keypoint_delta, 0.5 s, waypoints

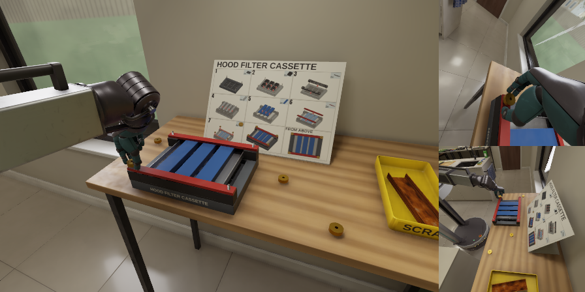R -252 340 528, 2 100 0, -69 1 73, 33, tips 15 23 122, 24 72 123, 7 72 122, -9 31 78, -18 32 70. Base. Camera 425, -3 50 86, 100 6 0

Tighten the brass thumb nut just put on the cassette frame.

R501500501497500546496499454t500507500i500492500m500493500r500500500l500500501 B500500500
